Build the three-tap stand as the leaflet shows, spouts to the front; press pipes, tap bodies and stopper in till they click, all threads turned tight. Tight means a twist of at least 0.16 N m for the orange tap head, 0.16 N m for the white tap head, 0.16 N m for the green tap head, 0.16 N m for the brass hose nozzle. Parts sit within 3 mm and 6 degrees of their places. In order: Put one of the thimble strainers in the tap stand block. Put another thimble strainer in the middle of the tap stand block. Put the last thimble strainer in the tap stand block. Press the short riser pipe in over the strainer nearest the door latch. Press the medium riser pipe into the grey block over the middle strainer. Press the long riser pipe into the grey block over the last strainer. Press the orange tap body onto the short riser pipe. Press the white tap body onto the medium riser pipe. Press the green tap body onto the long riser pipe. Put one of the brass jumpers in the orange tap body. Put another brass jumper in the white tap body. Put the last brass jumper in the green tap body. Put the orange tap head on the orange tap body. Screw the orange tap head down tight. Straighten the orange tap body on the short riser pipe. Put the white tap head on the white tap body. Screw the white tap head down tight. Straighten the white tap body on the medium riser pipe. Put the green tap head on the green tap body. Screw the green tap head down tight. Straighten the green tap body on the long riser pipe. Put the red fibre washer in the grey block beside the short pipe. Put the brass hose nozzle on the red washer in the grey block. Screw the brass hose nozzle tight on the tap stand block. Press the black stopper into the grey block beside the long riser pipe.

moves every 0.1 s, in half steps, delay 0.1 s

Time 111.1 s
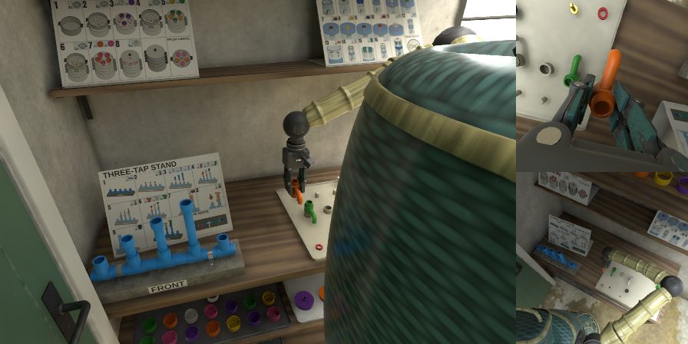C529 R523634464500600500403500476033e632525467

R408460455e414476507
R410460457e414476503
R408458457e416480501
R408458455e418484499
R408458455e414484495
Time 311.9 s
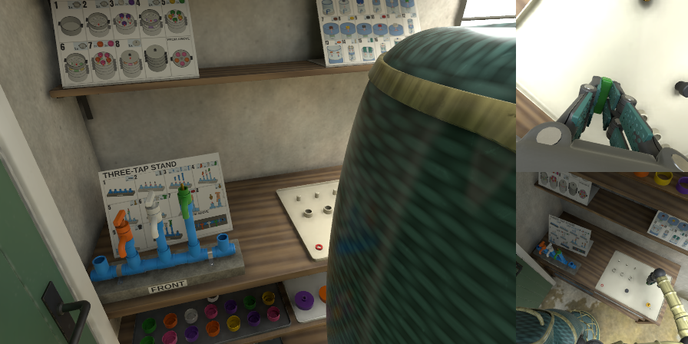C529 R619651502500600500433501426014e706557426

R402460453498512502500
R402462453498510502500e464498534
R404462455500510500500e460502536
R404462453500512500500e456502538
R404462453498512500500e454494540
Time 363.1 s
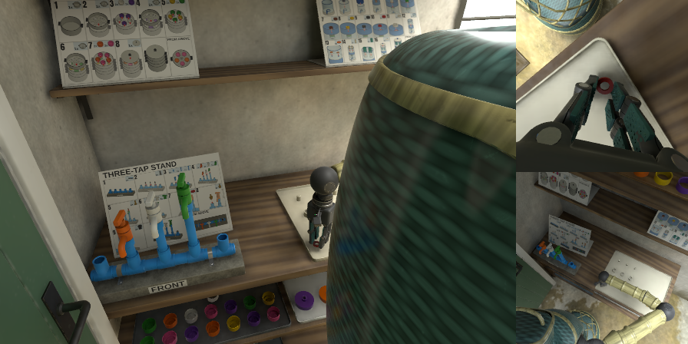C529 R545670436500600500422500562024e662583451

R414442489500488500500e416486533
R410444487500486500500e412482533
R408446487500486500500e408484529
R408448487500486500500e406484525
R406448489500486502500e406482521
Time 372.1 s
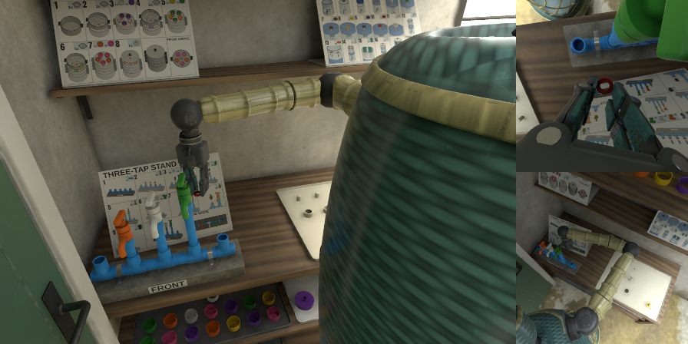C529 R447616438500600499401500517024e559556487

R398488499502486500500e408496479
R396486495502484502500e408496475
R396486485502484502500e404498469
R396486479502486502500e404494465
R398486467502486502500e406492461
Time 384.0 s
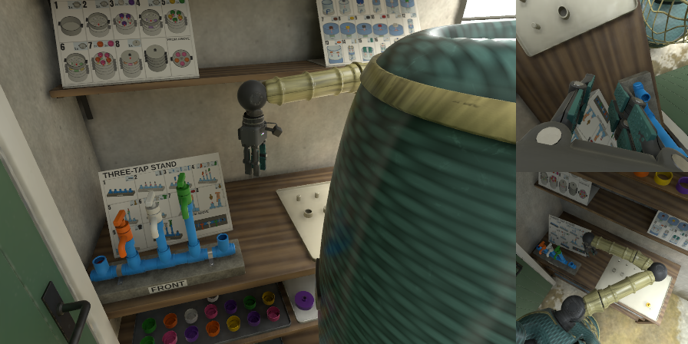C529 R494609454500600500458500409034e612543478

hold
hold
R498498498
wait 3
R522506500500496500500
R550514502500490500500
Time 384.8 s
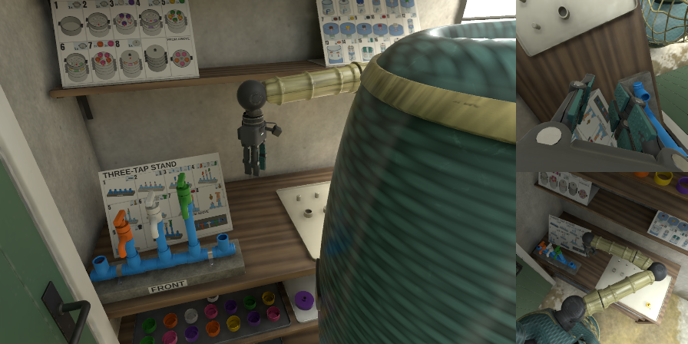C529 R494609454500600500458500409034e614543478

R578520503500486500500
R596524503500482500500
R602526505500480500500
R604528507500480500500
R604528507500480500500
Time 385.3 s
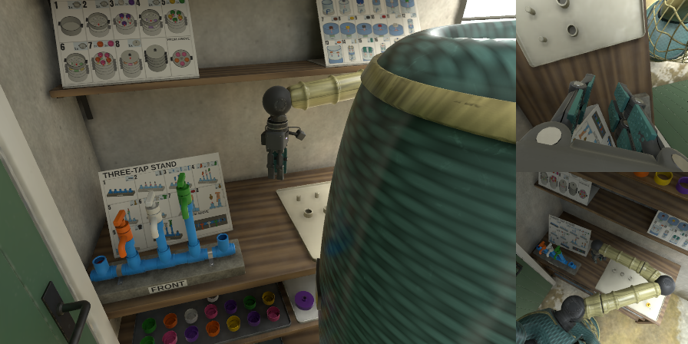C529 R515615456500600500471500404034e634541465

R606528505500480500500
R606528505500480500500
R606528507502480500500
R604528507500480498500
R598526507500480498500
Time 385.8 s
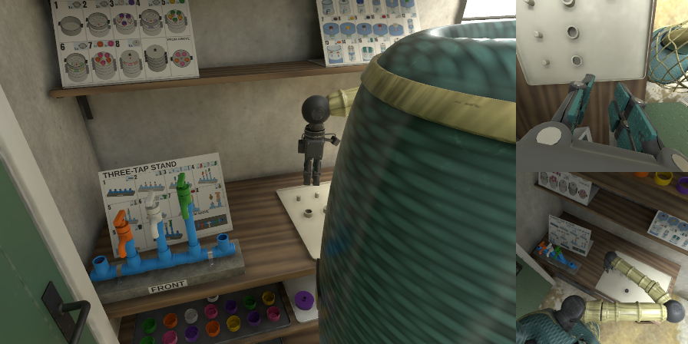C529 R546624458499600500492500400034e663533435

R576520505500484500500
R550512500500490500500
R536510502500494498500
R536510502500494498500e512480472
R536510502500492500500e498436482
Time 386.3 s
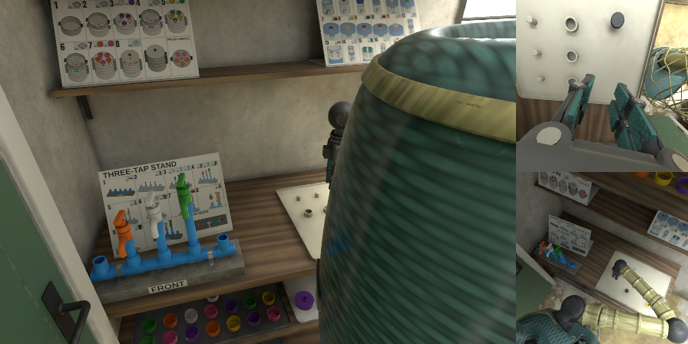C529 R562628460500600500503500400034e670529423

R538508502502492500500e476390498
R538508502502492500500e460372506
R538510502500492500500e454380508
R542510502500492500500e454398506
R544510502500492500500e456412506
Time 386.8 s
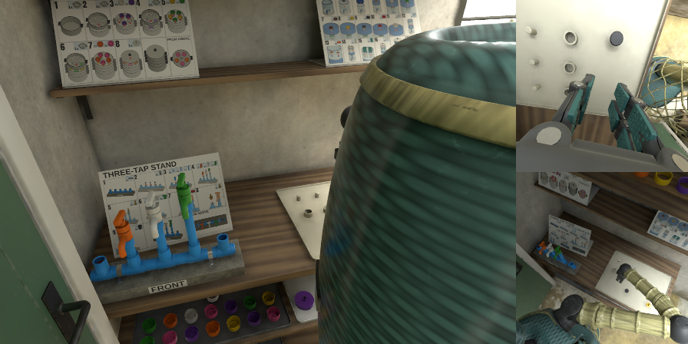C529 R574632461500600500511500401034e661498423

R550512502500492500500e452418508
R566516505500488500500e446416507
R582522505500484500500e446422505
R592526505500482500500e438430515
R600526507500480500500e430438529
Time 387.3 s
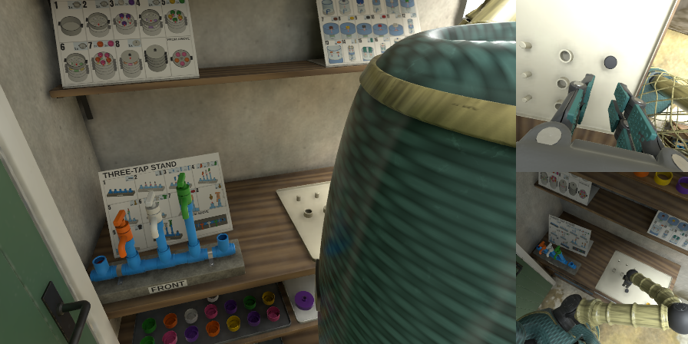C529 R589636462500600499521500402034e650480424

R604528509500478500500e432452537
R604528507500480500500e450476534
R606528507502480500500e484498516
R608526507502480500500e516516498
R606528507500480498500e536526486
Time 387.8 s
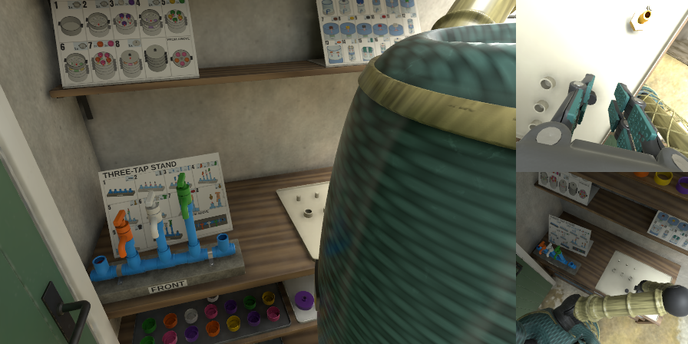C529 R618644464499600500539500408034e637472431

R604528507500478498500e542532482
R596528505500480498500e534532488
R586528505500484498500e526530496
R562528505500488498500e514528508
R540526502500490500500e504522516
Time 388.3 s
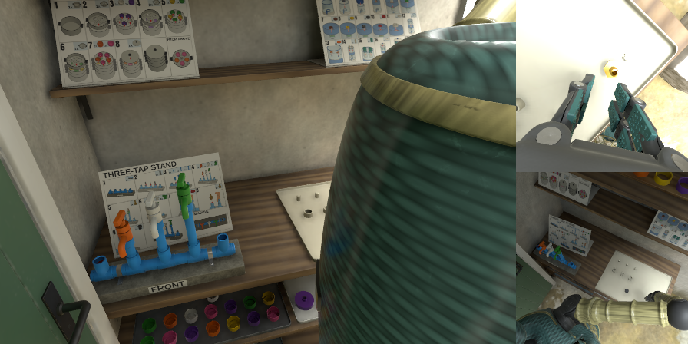C529 R647653466500600500556500417034e650482426

R518516500e496512516
Re494502510
hold
hold
R502514500
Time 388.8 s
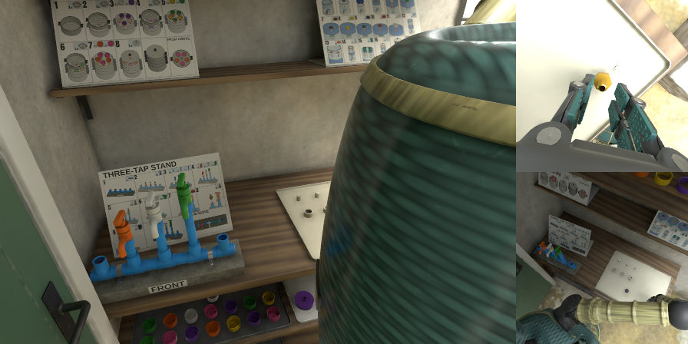C529 R650656467499600500558500419034e649484428

R504528502
R502536502
R500534498500500498500
R498530498
R500522498
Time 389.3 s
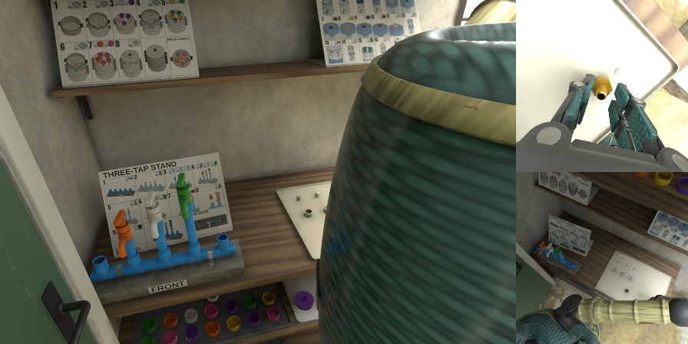C529 R651663467500600500559500419034e649489433

R500512498
R500504498
hold
R498498498500500500466
hold
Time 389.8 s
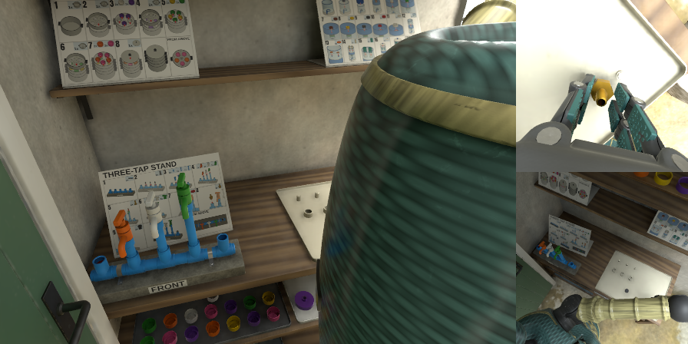C529 R651666467500600500559500419034e648492436

hold
hold
R500500500
hold
hold
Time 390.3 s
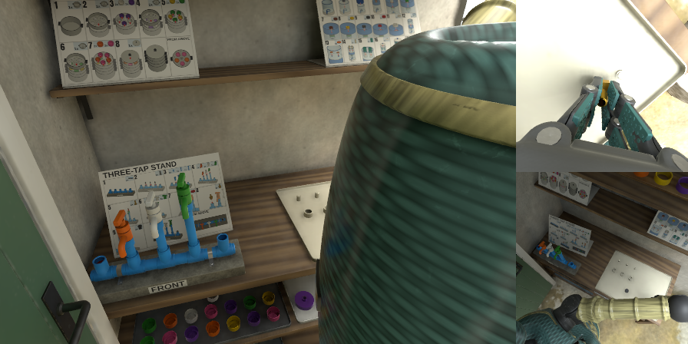C529 R651666467500600499559500419011e649492436

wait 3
R500500500
hold
hold
R488478500502498500500
R472458500502494500500
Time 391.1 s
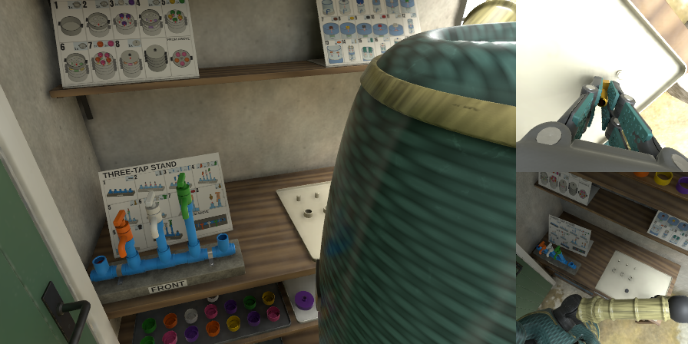C529 R651666467500600499559500419011e649492435

R444446495500488498500
R418446491500484500500
R402450493500480500500
R398458495500478502500
R396462493500478502500
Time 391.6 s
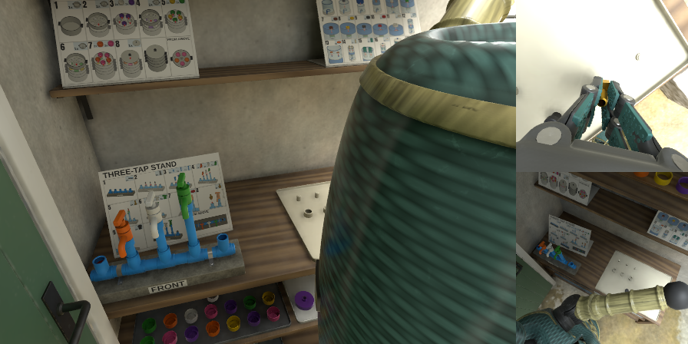C529 R631652466501600500569500428011e628475443

R394462493500476502500
R392462491500478500500
R394462491500478500500
R394462493500478502500
R394462493500476502500
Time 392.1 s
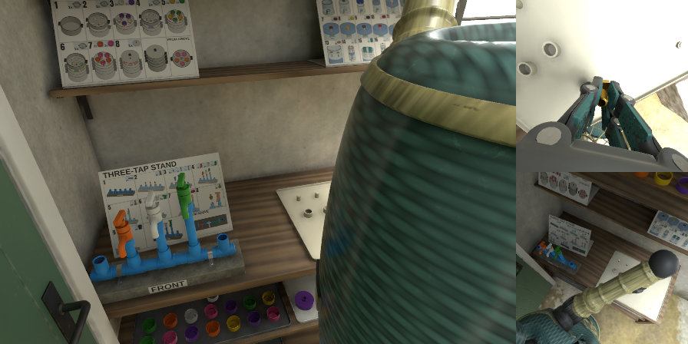C529 R606644464501600500582499442011e602466452

R396460493500476502500
R394460493500478502500
R394460493500478502500
R396460493500478502500
R396460495500478502500
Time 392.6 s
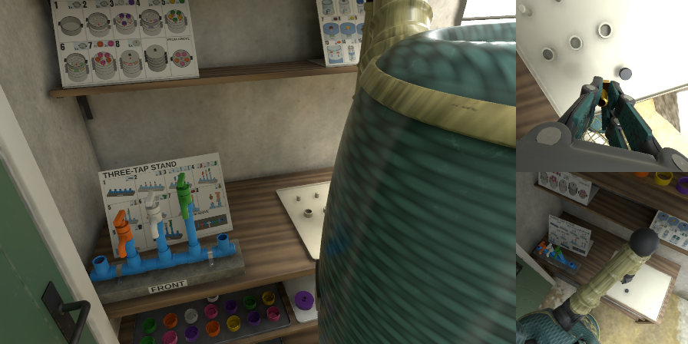C529 R577633462501600500592499461011e575455452

R396460495500478502500
R394460493500478502500
R394460495500478502500e466470470
R394460495500478502500e476474472
R394460495500478502500e496480474
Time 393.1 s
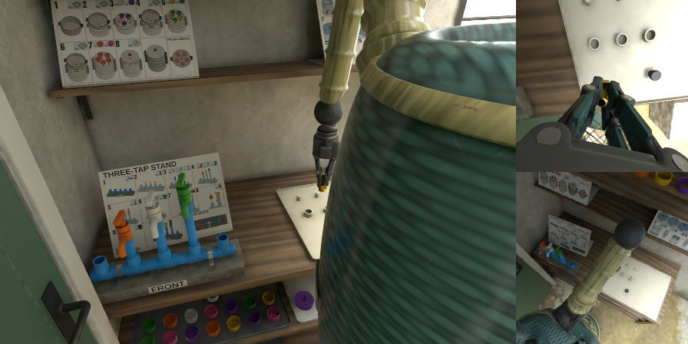C529 R549623460501600500598499481011e561447444

R396458495502478502500e506484478
R398458495500478502500e526494492
R400460495500478502500e556510511
R406464497500480502500e578530529
R428472497500484502500e570536533
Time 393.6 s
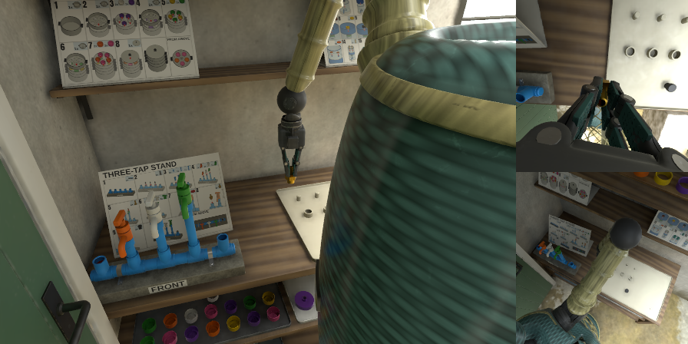C529 R518612458501600500600499504011e568446443

R450480498500490502500e552534528
R472490498e528520516
R492496498500498500500
R500498498
hold
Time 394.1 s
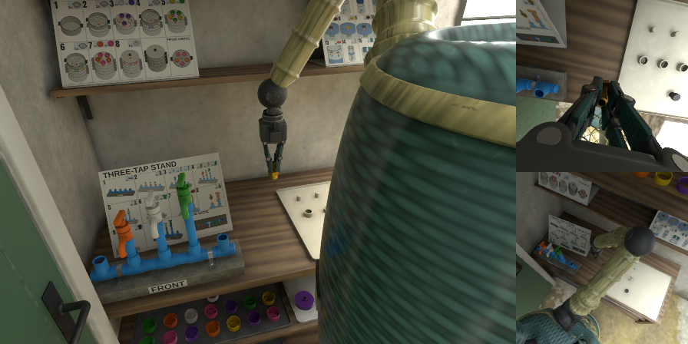C529 R509609458500600500599500511011e575450447

hold
hold
R478500488500496500500e504516516
R452500478500490500500e510538536
R428502471500484500500e515566562
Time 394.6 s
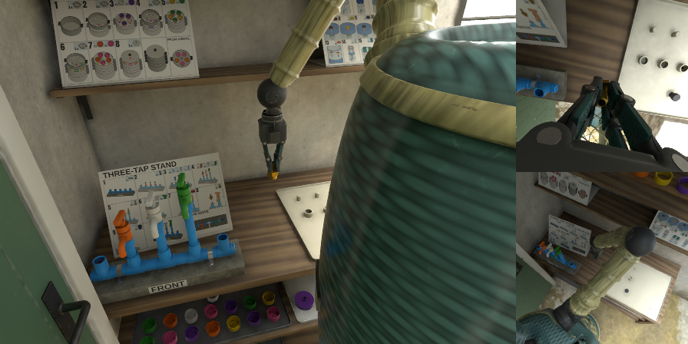C529 R506609456500600500599500513011e575454450

R416504467500482500500e519590580
R432502475500486502500e505570560
R458500484500492502500e492536530
R472498484500494502500e486516514
R474498482500494502500e490522516
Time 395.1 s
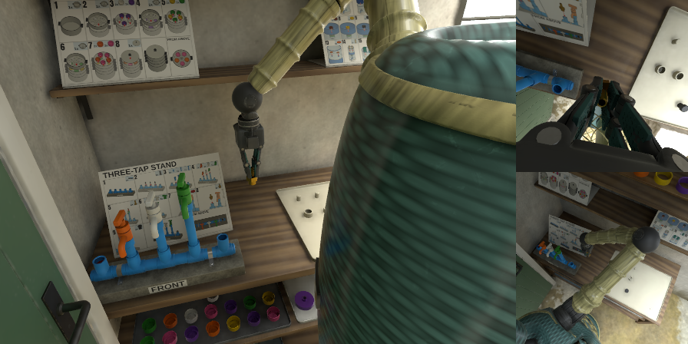C529 R490610451500600500597500524011e576468463

R472498484500494500500e504542528
R474500488500494500500e528580548
R474502492500494500500e547622564
R468502494500492500500e541648568
R456502488500490500500e519658564
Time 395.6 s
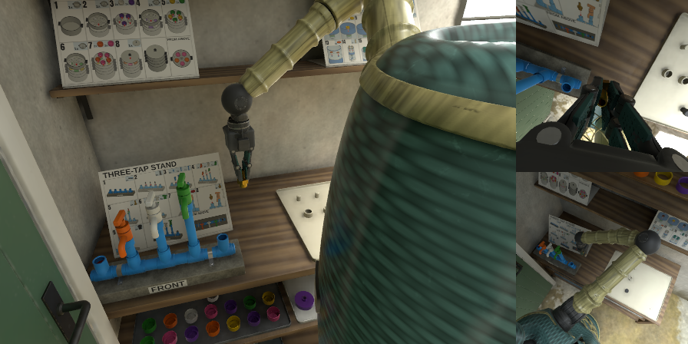C529 R483610447500600500595500530011e580485473

R448500480502490500500e497656556
R446500475502490500500e480646546
R444500475502490500500e464642536
R438502475502488500500e456644530
R432504475500486500500
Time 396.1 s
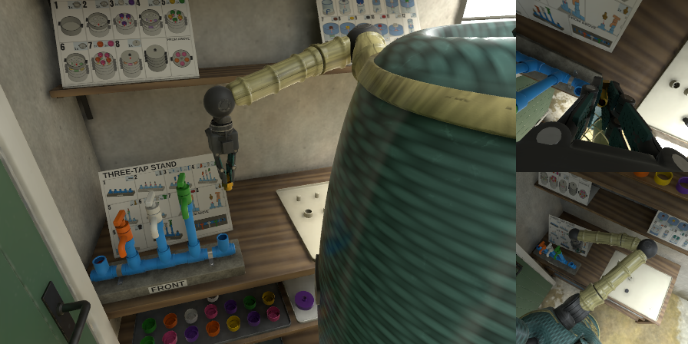C529 R468610444500600500592500540011e576535489

R426504477500486500500
R420506479502484500500e418610503
R414506483502482500500
R402510489500480500500
R398518497500480500500
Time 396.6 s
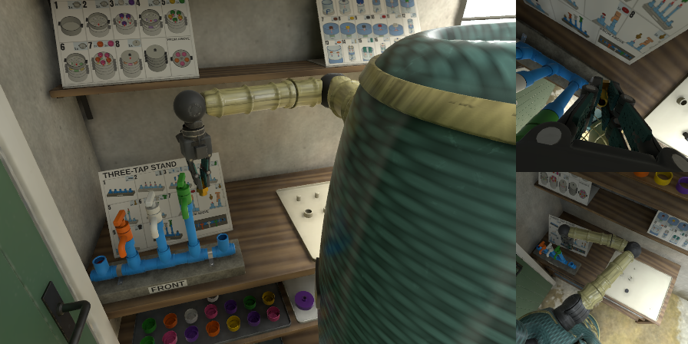C529 R446611438500600500585500553011e552566489

R400522505500482502500e406576477
R404524505500482502500e408558475
R404524499502482502500e416524481
R400520497502482502500e412494483
R398520495502482502500e414480483
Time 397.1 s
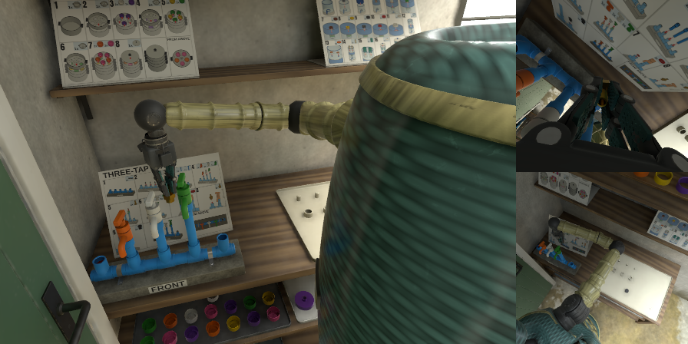C529 R419618438500600500574500567011e527577483

R398524495500482502500e414472481
R400524487500480502500e414474477
R402524473500480504500
R414526449502480504500
R431526427502480502500e426522459
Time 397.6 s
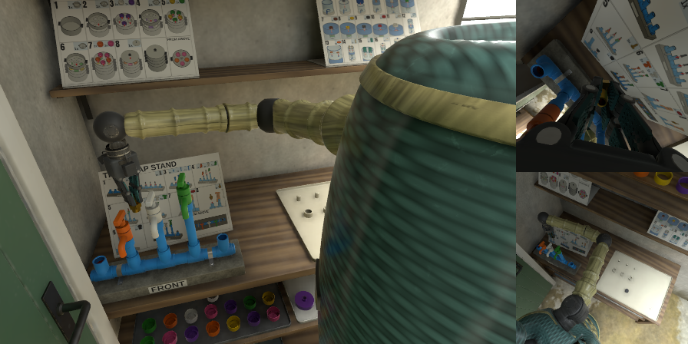C529 R394623435501600499562500579011e507574477

R451524412500482502500e434526459
R465524404500486502500e442522461
R475526404500488502500e450520464
R481528406500488500500e456524464
R487530426500492500500e466522470
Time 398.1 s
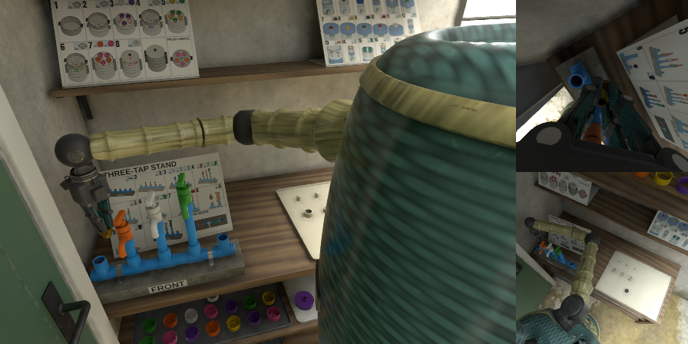C529 R381630411500600500549500587011e489579466

R492528450500496500500e480518480
R498516476498498500500
R500506492
hold
hold
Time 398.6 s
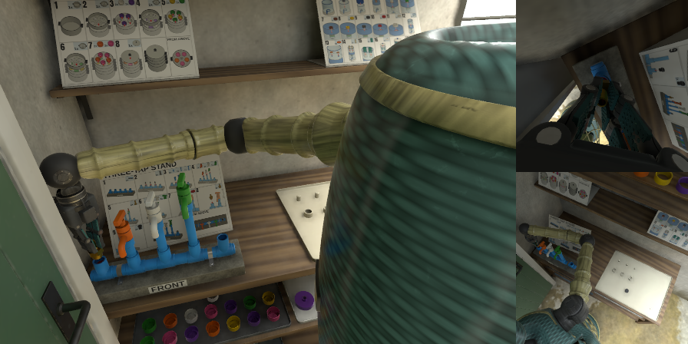C529 R379636400500600500545500589011e483583461

hold
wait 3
R502496498
hold
hold
hold
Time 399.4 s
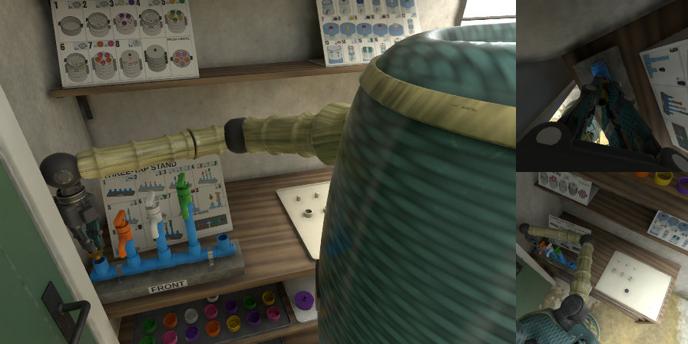C529 R379636399500600500545500589011e483583461

R500512500
R500524498
R500528498
R500522500e502514496
R500512498
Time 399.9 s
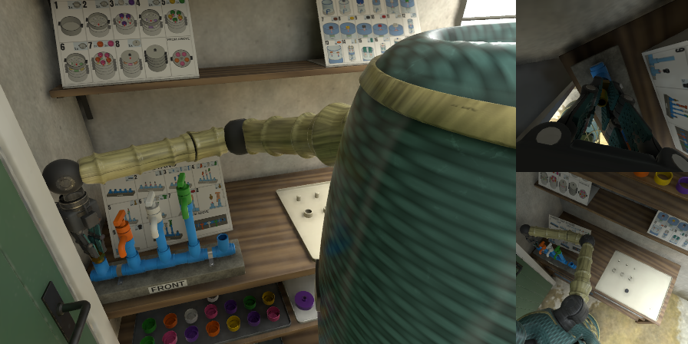C529 R379641400500600500545500589011e483584460

hold
R502502498
hold
R502502498500506500500
R502502498500542500500e502508498
R500500500502582500500e502514496
